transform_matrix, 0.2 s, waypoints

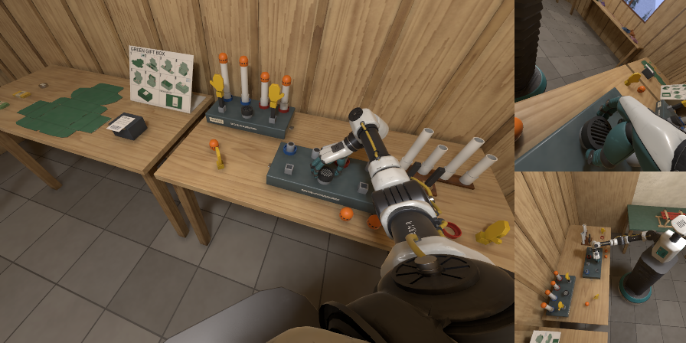R 446 -501 100, 1 0 -100, 39 92 0, 62, tips 15 8 124, 24 85 125, 6 85 126, -10 40 64, -21 40 58. Base. Head -25 48. Camera 66 -39 721, 60 -28 -75, -42 -91 0
matrix: -0.921 0.390 0.006 0.446 0.391 0.921 0.002 -0.501 -0.005 0.004 -1.000 0.100; gripper: 0.062; thumb: 0.015 0.008 0.124; index: 0.024 0.085 0.125; middle: 0.006 0.085 0.126; ring: -0.010 0.040 0.064; little: -0.021 0.040 0.058
base: 0.000 0.000 0.000
head: -0.435 0.839

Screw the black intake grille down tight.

matrix: -0.972 0.233 0.002 0.445 0.233 0.972 -0.004 -0.502 -0.003 -0.004 -1.000 0.099; gripper: 0.061; ring: -0.010 0.040 0.066; little: -0.021 0.040 0.059
